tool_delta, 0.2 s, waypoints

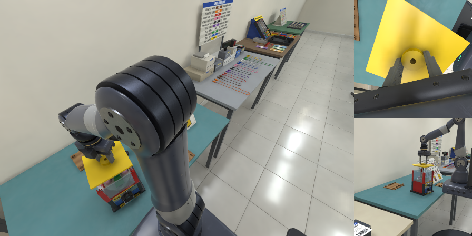R -281 507 292, 0 100 0, 99 0 -15, 44. Base. Camera 1560, 0 70 72, 100 0 0

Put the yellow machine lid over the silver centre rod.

R500500504500500500491 B500500500
